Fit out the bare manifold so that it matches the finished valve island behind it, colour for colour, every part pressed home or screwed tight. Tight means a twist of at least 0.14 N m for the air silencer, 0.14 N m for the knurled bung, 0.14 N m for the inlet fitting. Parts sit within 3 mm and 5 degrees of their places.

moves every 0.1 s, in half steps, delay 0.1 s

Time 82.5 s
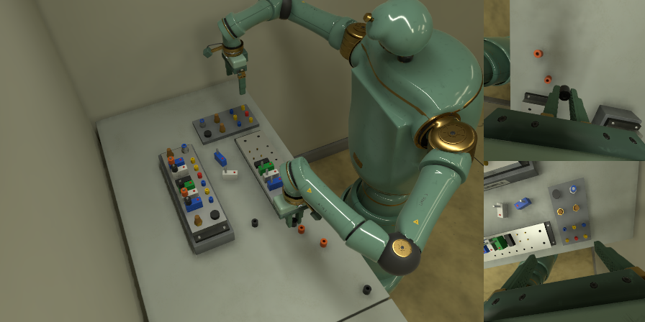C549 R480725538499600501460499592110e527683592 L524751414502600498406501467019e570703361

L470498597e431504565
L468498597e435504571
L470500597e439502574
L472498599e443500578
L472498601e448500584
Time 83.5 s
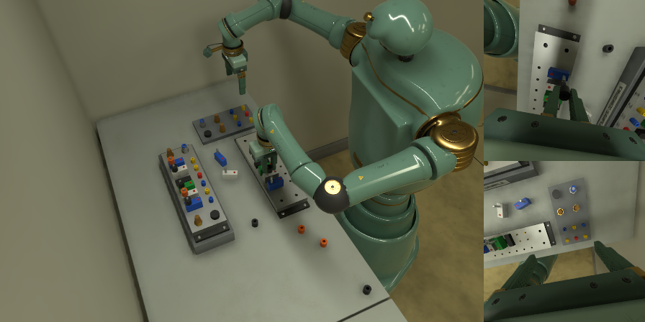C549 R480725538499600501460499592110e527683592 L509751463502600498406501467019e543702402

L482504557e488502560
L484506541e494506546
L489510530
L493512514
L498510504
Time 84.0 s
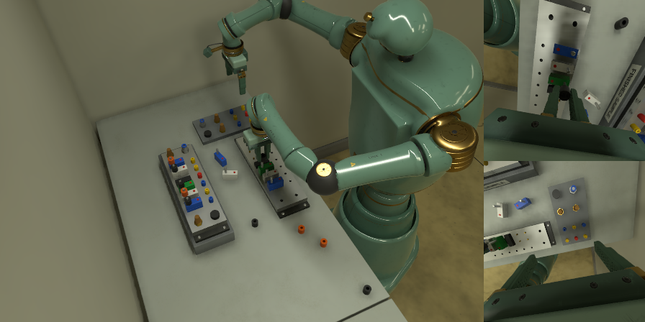C549 R480725538499600501460499592110e527683592 L505754474502600498406501467019e542704413

L500506500
hold
hold
hold
L500500498
L500502500
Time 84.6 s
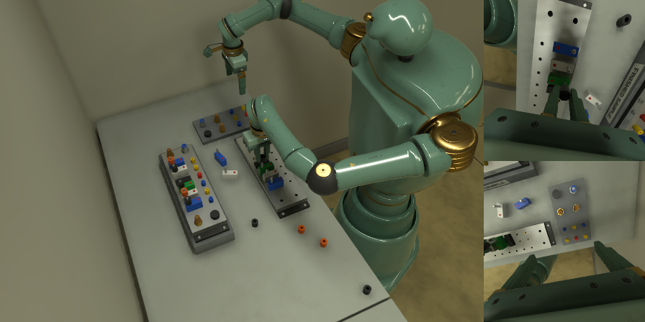C549 R480725538499600501460499592110e527683592 L505755473501600498406501467019e542705413

L502504500
L502502502
L502502502
L502502502
L502504502
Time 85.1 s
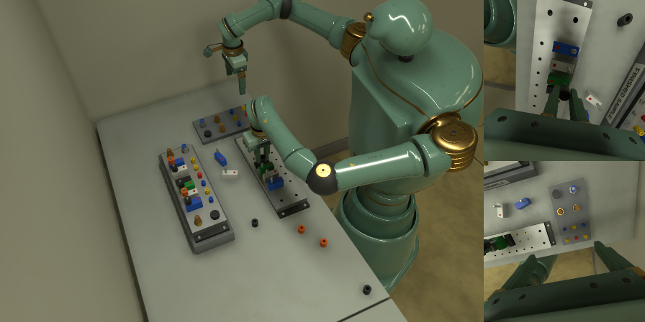C549 R480725538499600501460499592110e527683592 L505755474501600498406501467019e542705413

L500506500
L500506500
L502506500
L502504500
L502504500
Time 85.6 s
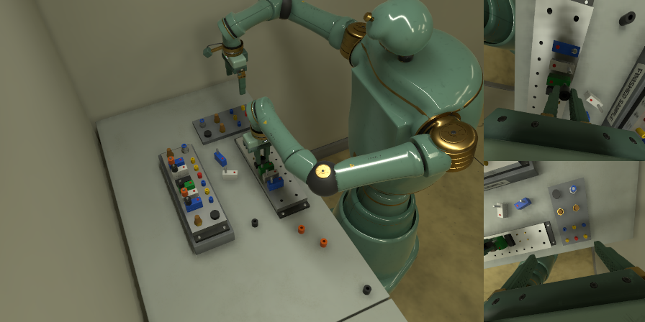C549 R480725538499600501460499592110e527683592 L505757474501600498406500467019e542706413

hold
L502500500
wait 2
L502502500
L502508500
L502510500
L502510502
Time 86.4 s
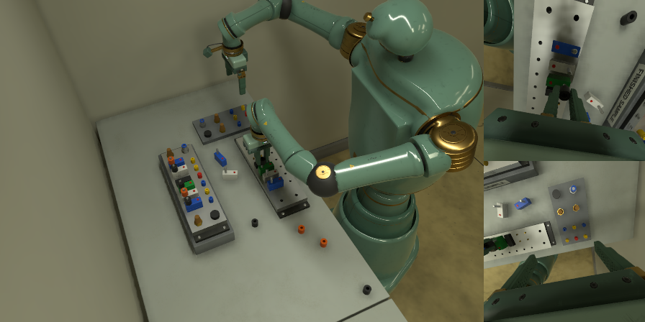C549 R480725538499600501460499592110e527683592 L505758474501600498406501467019e542707413

L502510502
L504510502
L504510500
L504510500
L504508500
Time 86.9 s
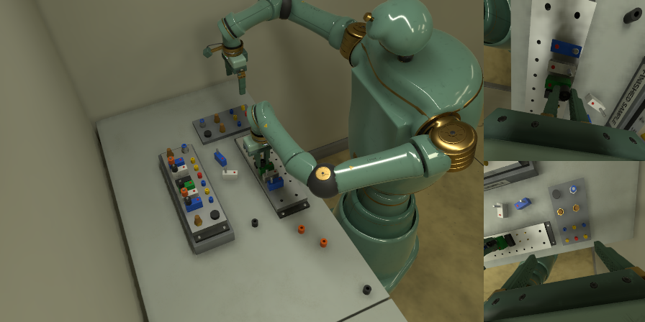C549 R480725538499600501460499592110e527683592 L505762474501600498406500467019e543709414

L504506502
L504504502
hold
hold
L504502500
L504504500
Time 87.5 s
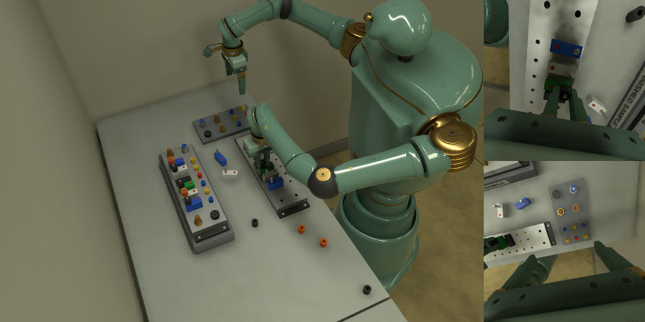C549 R480725538499600501460499592110e527683592 L505763474501600498406500467019e543710414

L504504502
L504504502
L502506502
L502508500
L502510500
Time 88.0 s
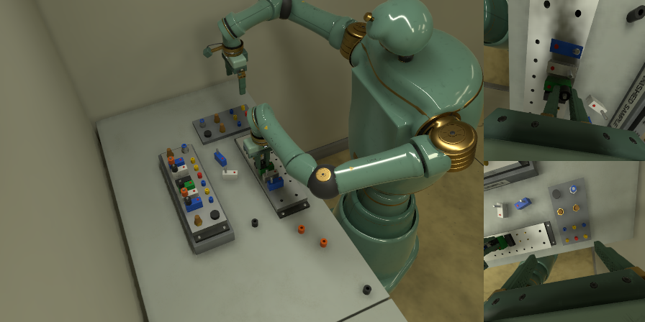C549 R481725537499600501460499592110e527682592 L505763474501600498406500467019e543710414

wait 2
L502508500
L502506500
L502502500
L500500500
L500498500
L502496500
L502496500
hold
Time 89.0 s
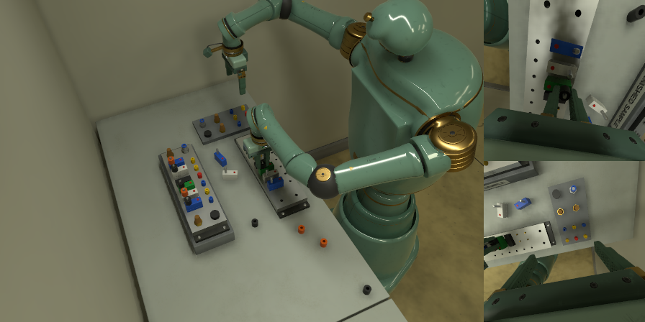C549 R480725538499600501460499592110e527683592 L505763474501600498406501467019e543710414

hold
L502496500
L502492502
L500486502
L500480502
L502476500
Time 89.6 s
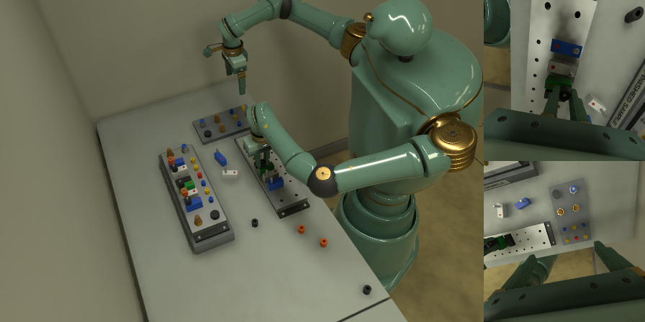C549 R480725538499600501460499592110e527683592 L505761474501600498406501467019e543709414

L502476500
L502480500
L502484500
L502488500
L500494500
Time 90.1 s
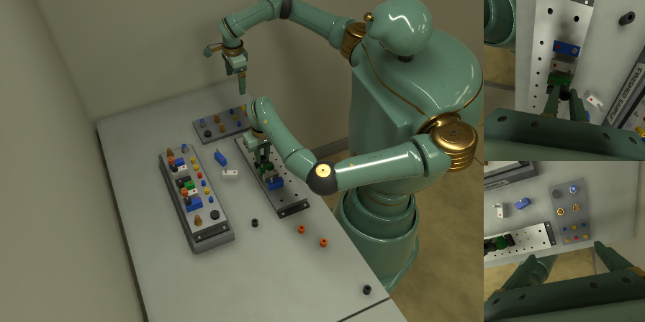C549 R480725538499600501460499592110e527683592 L505756474501600498406501467019e542705413

hold
L502502500
L502504500
L502506498
L500506498
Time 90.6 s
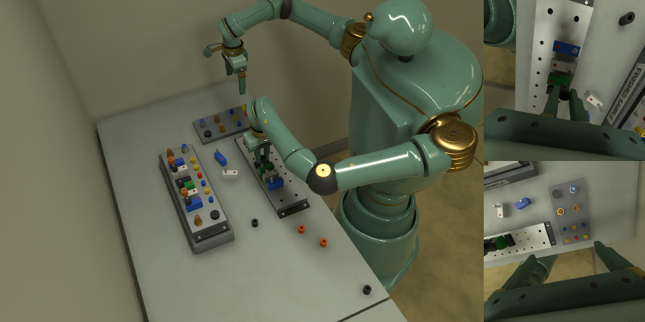C549 R480725538499600501460499592110e527683592 L505756474501600498406501467019e542705414

L500506498
L500506500
L502508500
L502510500
L502510500
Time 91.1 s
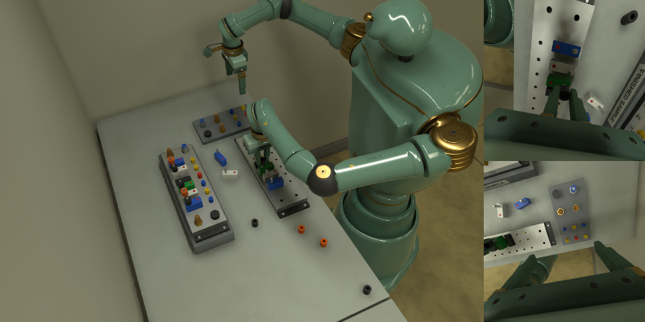C549 R480725538499600501460499592110e527683592 L505759474501600498406501467019e542707413

L502510500
L502510500
L502510500
L502508500
L502506500
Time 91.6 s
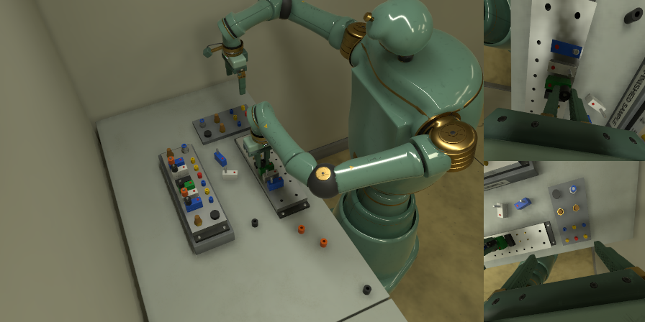C549 R480725538499600501460499592110e527683592 L505762474501600498406501467019e543709414

L502504500
hold
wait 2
L502500500
L502502502
L502504502
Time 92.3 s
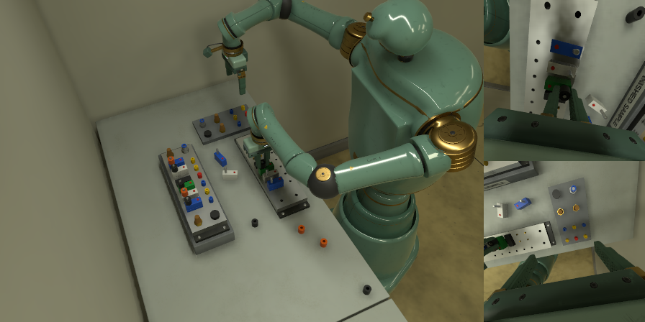C549 R480725538499600501460499592110e527683592 L505762474501600498406501467019e543709414

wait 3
L504502500
L504504500
L502506500
L502508500
L502510500
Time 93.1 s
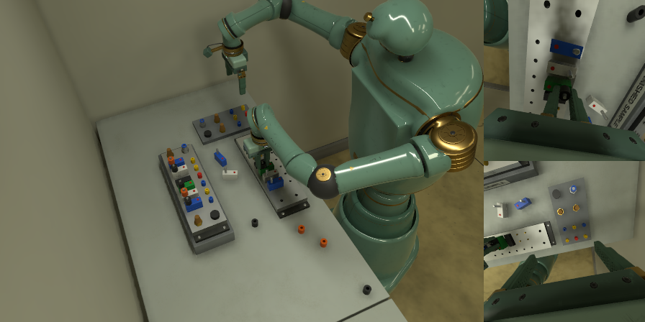C549 R481725538499600501460499592110e527682592 L505763474501600498406500467019e543710414

L502514500
hold
L502516500
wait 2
L502512500
L502506500
L502502500
L502500500
L502498500
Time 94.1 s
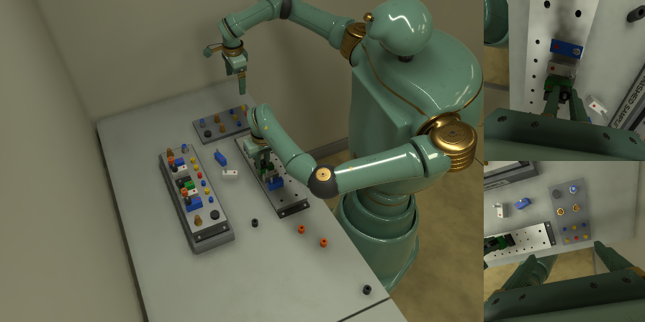C549 R480725538499600501460499592110e527683592 L505763474501600498406501467019e543710414

hold
hold
hold
L502496500
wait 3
L502496500
L502492500
L502486502
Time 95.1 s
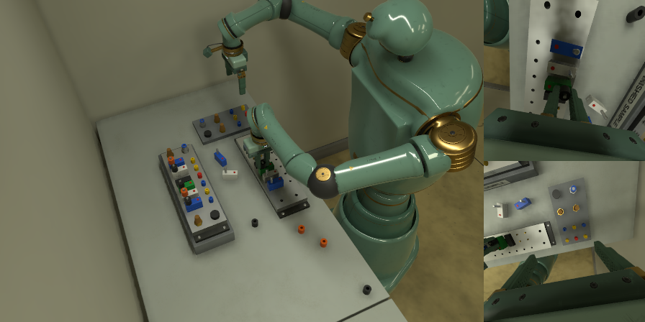C549 R480725538499600501460499592110e527683592 L505762474501600498406501467019e543709414

L502480502
L502478500
L502478500
L502480500
L502482500
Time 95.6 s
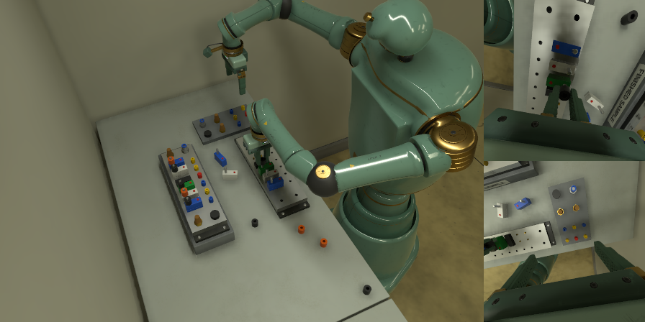C549 R480725538499600501460499592110e527683592 L505757474501600498406501467019e542706413

L502488500
L500494500
hold
L500502500
L502504500
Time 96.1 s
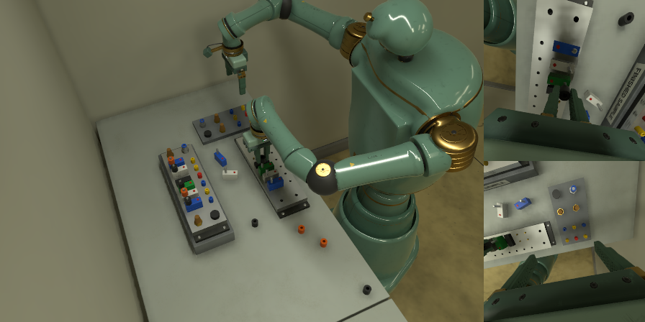C549 R480725538499600501460499592110e527683592 L505756474501600498406501467019e542705413

L502506500
L502506500
L502508500
L502508500
L502508500
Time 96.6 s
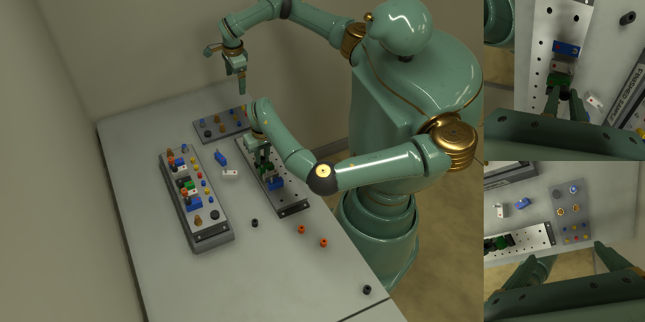C549 R480725538499600501460499592110e527682592 L505758474501600498406500467019e542706413

L502508500
L502510500
L500512502
L500512502
L502510500
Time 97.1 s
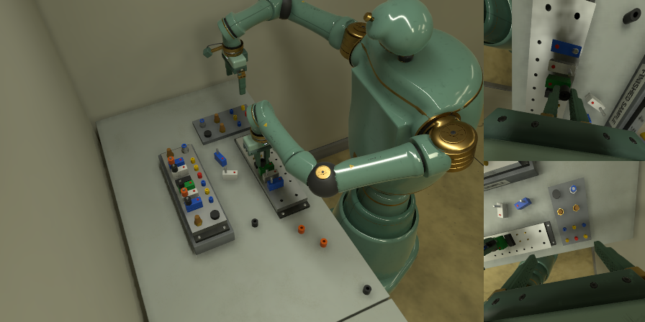C549 R480725538499600501460499592110e527683592 L505761474501600498406501467019e542708414

L502508500
L502506500
L502506500
L502504500
L502504500
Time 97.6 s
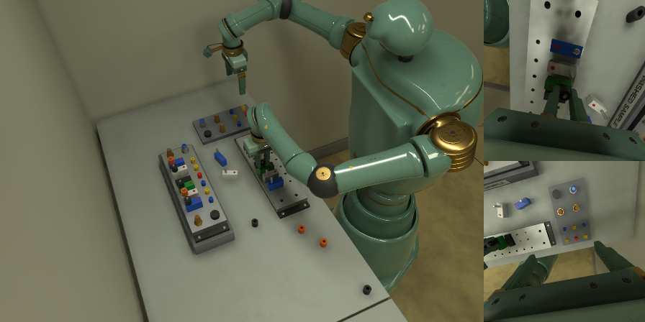C549 R480725538499600501460499592110e527683592 L505763474501600498406501467019e543709414

L502504500
L502504500
L500506500
hold
L500508500
hold
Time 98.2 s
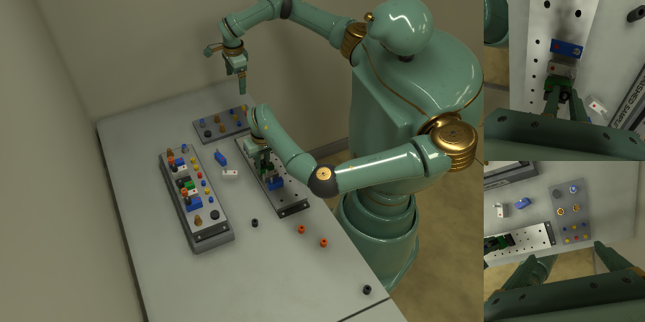C549 R481725538499600501460499592110e527683592 L505763474501600498406501467019e543709414

hold
L500506500
L500504500
L502502500
L502500500
L502498500
hold
L502496500
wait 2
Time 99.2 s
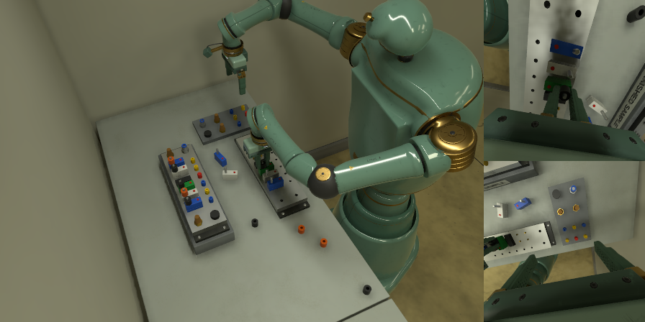C549 R480725538499600501460499592110e527683592 L505763474501600498406501467019e543709414

hold
L500494500
L500490500
L500484500
L500480500
L502474500
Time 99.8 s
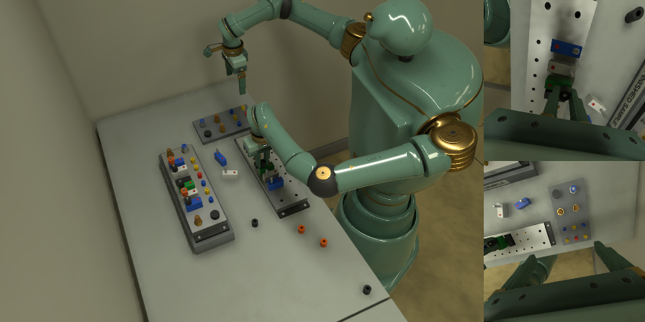C549 R480725538499600501460499592110e527683592 L505761474501600498406501467019e543708414

L502474498e496490500
L502476498
L500480500
L500484502
L502490502
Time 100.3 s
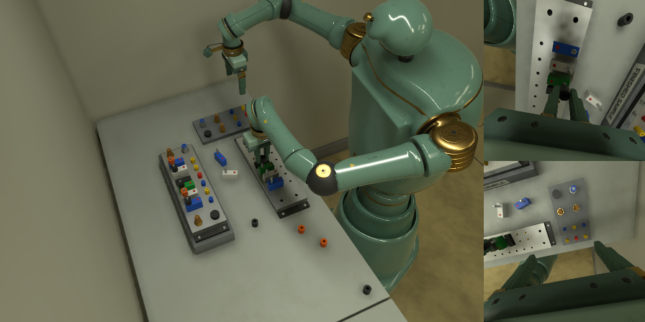C549 R480725538499600501460499592110e527683592 L505755474501600498406501467019e542705413

hold
hold
hold
L500502500
L500504500
L502506500
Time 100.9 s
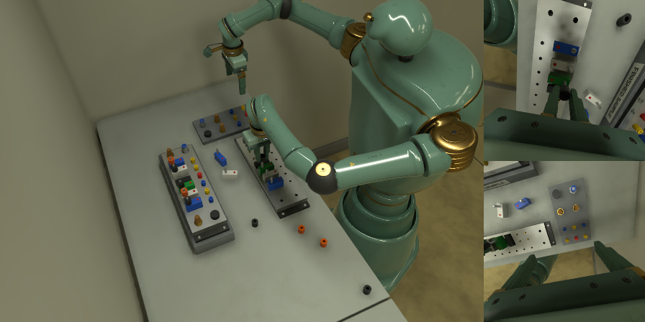C549 R480725538499600501460499592110e527683592 L505755474501600498406501467019e542704414

L502508500
L502508500
L502508500
L502508500
L500508500
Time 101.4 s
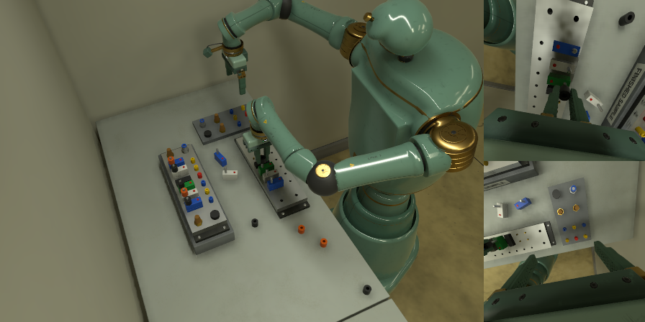C549 R480725538499600501460499592110e527683592 L505757474501600498406501467019e542706414

L500506500
L502508500
L502508500
L502508500
L502508500
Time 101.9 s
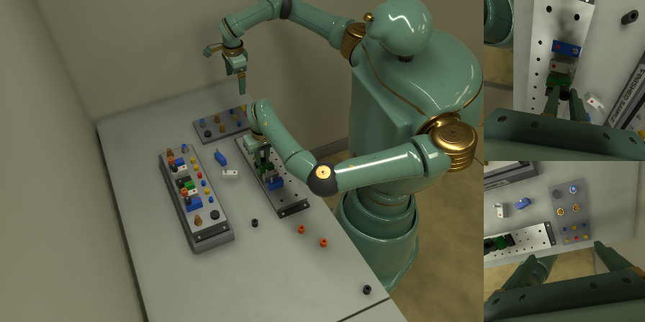C549 R480725538499600501460499592110e527683592 L505759474501600498406501467019e542707414

L502506500
L502504500
hold
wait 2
L502500500
L502504500
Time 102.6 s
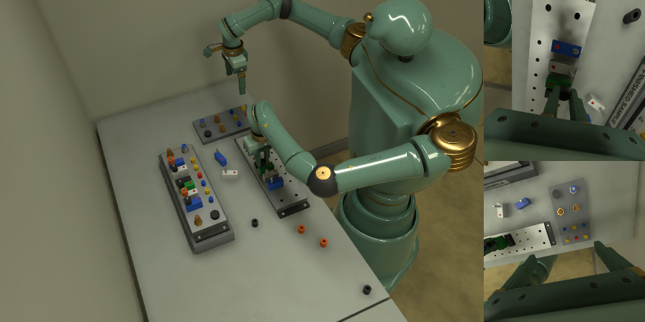C549 R480725538499600501460499592110e527683592 L505760474501600498406501467019e543708414

L502506500
L502504500
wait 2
L502502500
L502504500
L502504500
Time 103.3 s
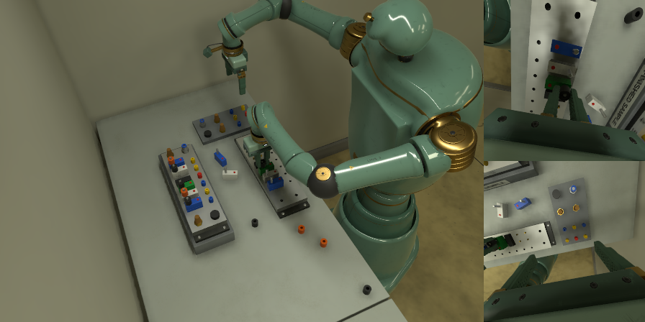C549 R480725538499600501460499592110e527683592 L505762474501600498406501467019e543709414

hold
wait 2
L502500500
L502502502
hold
hold
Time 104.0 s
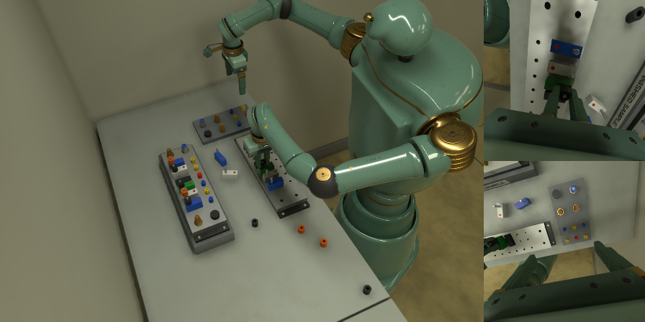C549 R480725538499600501460499592110e527683592 L505762474501600498406501467019e543709414

L502500500
hold
hold
L502500500
L502502500
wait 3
L502500500
L502502500
hold
hold
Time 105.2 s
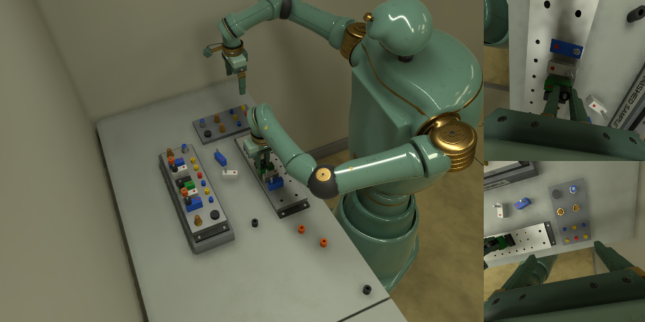C549 R480725538499600501460499592110e527683592 L505763474501600498406501467019e543710414

L502502500
L502504500
L502506500
L502508500
L500510500
L500512500
L500514500
L502516500
L502518500
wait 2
L502516500
L502512500
L502510500
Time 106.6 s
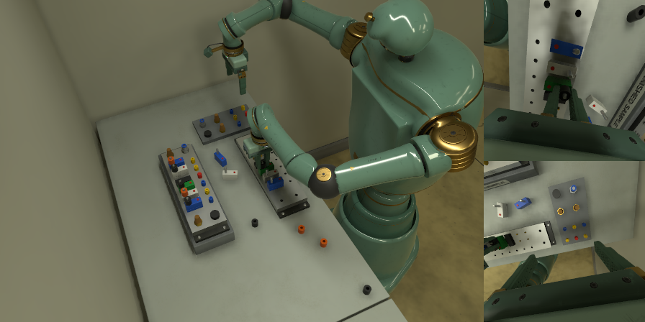C549 R481725537499600501460499592110e527683592 L505763474501600498406500467019e543710414

L502506500
L502504500
L502502500
L500500500
hold
hold
L500498500
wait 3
L502498500
hold
hold
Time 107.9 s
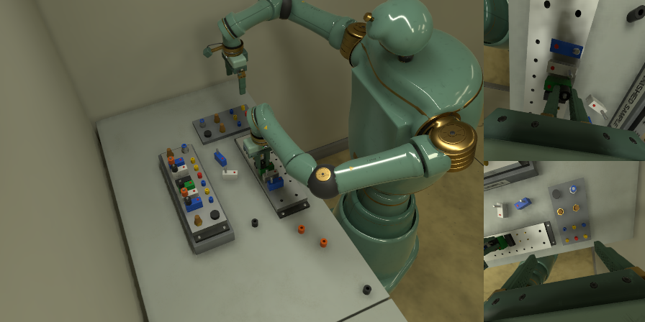C549 R480725538499600501460499592110e527683592 L505763474501600498406501467019e543710414

hold
L500502500
L502504500
L502506500
L502508500
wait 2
L502504500
L502502500
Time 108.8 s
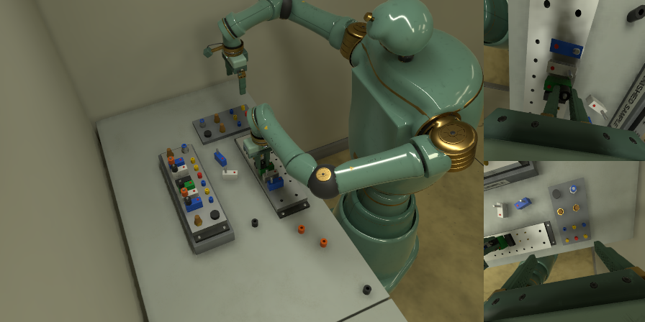C549 R480725538499600501460499592110e527683592 L505763474501600498406501467019e543710414

L502500500
hold
hold
L502500500500500500517
hold
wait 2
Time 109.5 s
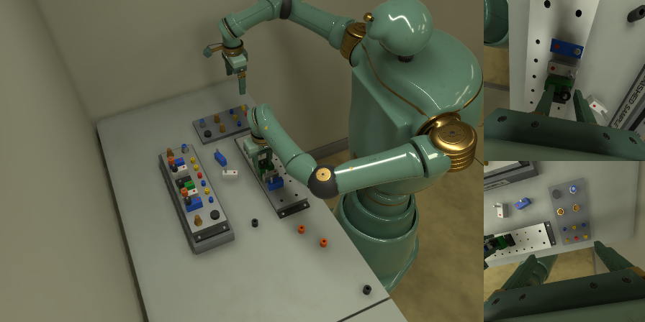C549 R480725538499600501460499592110e527683592 L505763474501600498406501467036e543710414

L500498500
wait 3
L502494498
L502486498
L500474500
L502462500
L508456490
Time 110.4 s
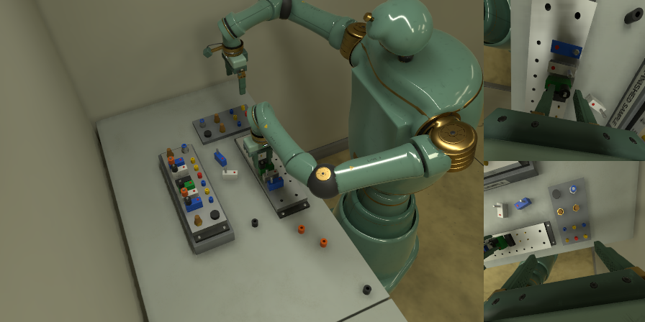C549 R480725538499600501460499592110e527683592 L505761474501600498406500467036e543708414

L519456473
L532470447
L543486430e517498421
L553502420e528510411
L560510416e536512409
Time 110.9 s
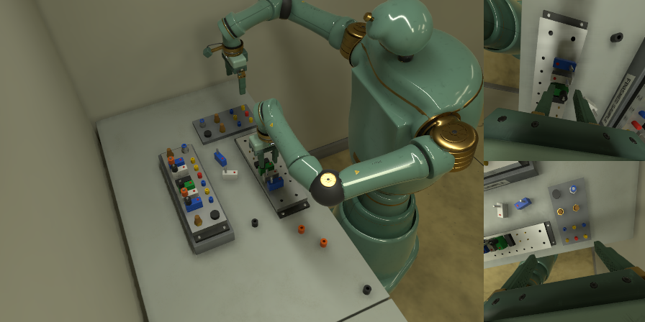C549 R480725538499600501460499592110e527683592 L511752464500600498406500467036e544703401

L562512414e542508408
L562508412e548504410
L562508412e554504414
L562508412e561504418
L560510416e565506425
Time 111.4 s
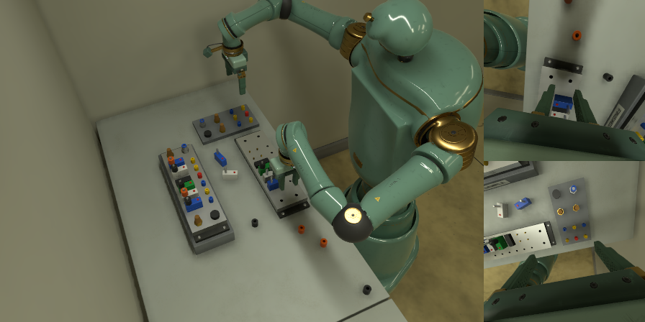C549 R480725538499600501460499592110e527683592 L528754440500600499406500467036e559706373

L559512418e571506429
L560514416e579508433
L558514416
L555518420
L551522428
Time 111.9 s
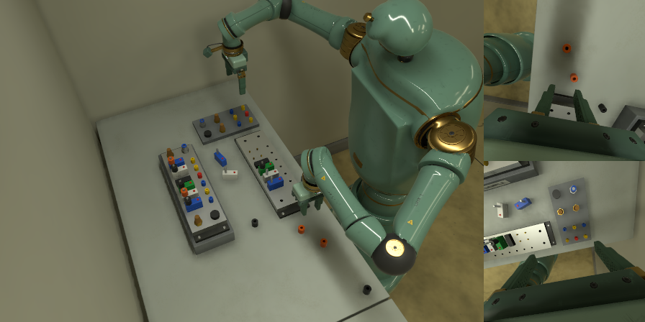C549 R480725538499600501460499592110e527683592 L543758419501600499406500467036e580707356

L538534442
L528544459
L513548479
L502542492
L500530498
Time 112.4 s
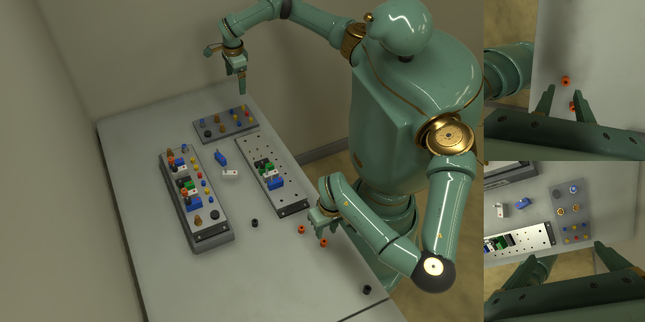C549 R481725538499600501460499592110e527683592 L550766408501600498406501467036e592711351

L500518498
L500508500
hold
hold
hold
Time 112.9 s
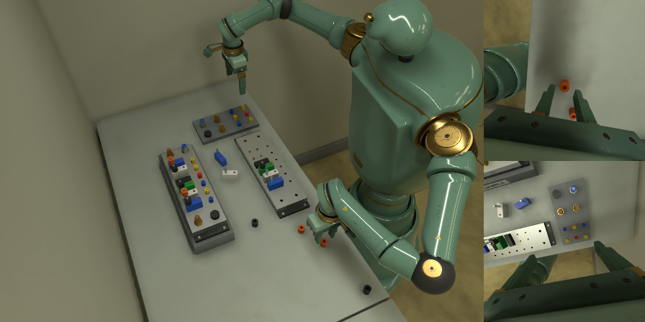C549 R480725538499600501460499592110e527683592 L550771407501600498406501467036e593713352

L502504500
L502512500
L502518500
L500518500
L500520500
L502520500
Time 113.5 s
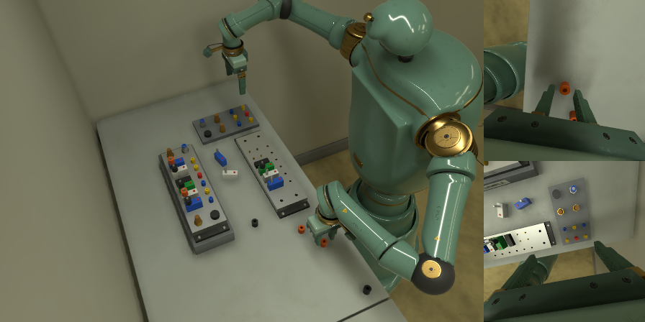C549 R480725538499600501460499592110e527683592 L550775407501600498406501467036e594715352

L502518500
L500514500
hold
L500502500
hold
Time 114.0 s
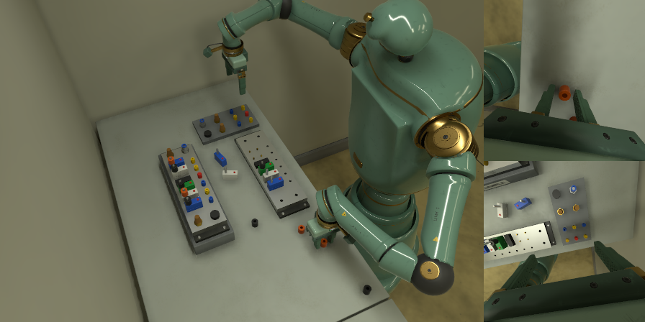C549 R480725538499600501460499592110e527683592 L550779407501600498406501467036e594717353

hold
L502500500500500500464
hold
hold
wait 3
L500492500
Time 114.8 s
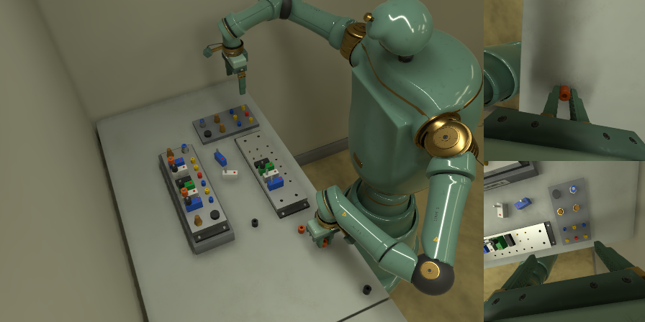C549 R480725538499600501460499592110e527683592 L550779407501600498406501467020e594717353

L500486500
L500476502
L500466502
L500456500
L502448500
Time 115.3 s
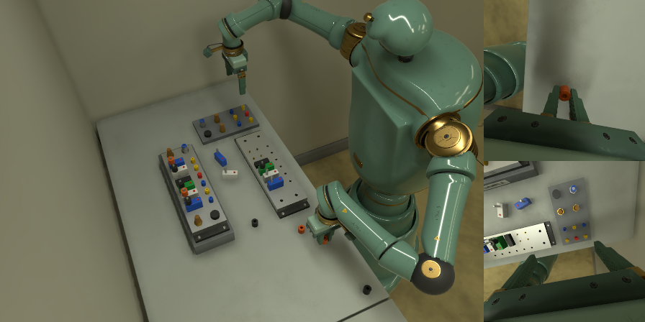C549 R480725538499600501460499592110e527683592 L550772408501600498406500467020e593713352

L502438498
L500430502
L491422514
L479424529
L464444553
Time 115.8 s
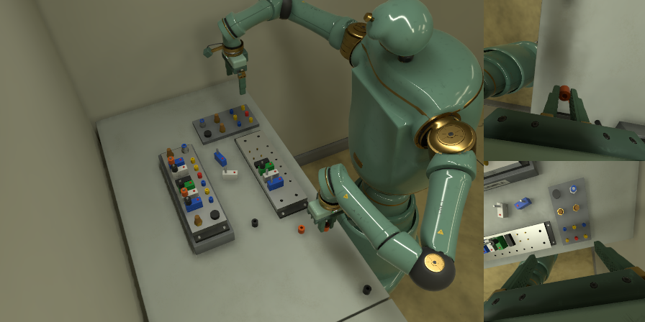C549 R481725537499600501460499592110e527683592 L548754410501600498406500467020e587703351

L451470572
L444488584e403502564
L442496588
L442500586
L443500582
